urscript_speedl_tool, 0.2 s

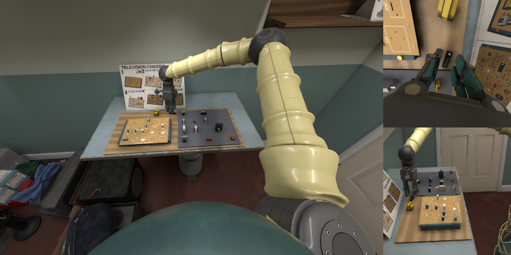R -136 567 731, 0 100 0, 20 0 98, 31. Camera 629, 0 72 70, 100 0 0

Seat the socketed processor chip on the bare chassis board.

speedl(in_tool([0.004, 0.003, 0.082, 0.00, 0.00, 0.13]), a=5)
rq_move(184)
